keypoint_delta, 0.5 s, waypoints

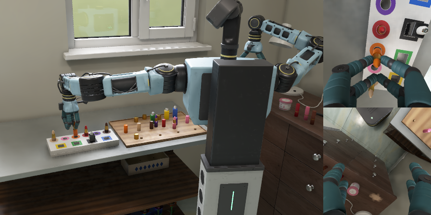R 459 430 1686, 0 100 0, -88 0 48, 112, tips 19 -66 131, 19 66 131, -19 66 131, -19 -66 131. L -399 681 1472, 0 100 0, 55 0 -83, 8, tips 19 12 129, 19 -12 130, -19 -5 127, -19 6 127. Base. Camera 1552, 1 36 93, 100 -3 0

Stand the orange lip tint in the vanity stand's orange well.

R500500500r500500500 L500511500496499507505499493t500485493i500526485m500516491r500484491 B500500500
